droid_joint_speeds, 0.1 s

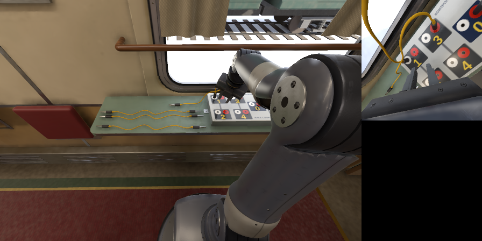R joints 7 16 89 4 55 22, 520 -42 84, 34 2 -94, -49 -85 -19, 26. Torso joints 299. Base. Head 0 50. Camera 18 153 521, 65 0 -76, 0 -100 0

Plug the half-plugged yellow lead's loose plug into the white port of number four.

[0.04, 0.13, -0.23, 0.36, 0.52, 0.34, 0.76, 0.000, 0.000, 0.000, 0.00, 0.00, 0.00]
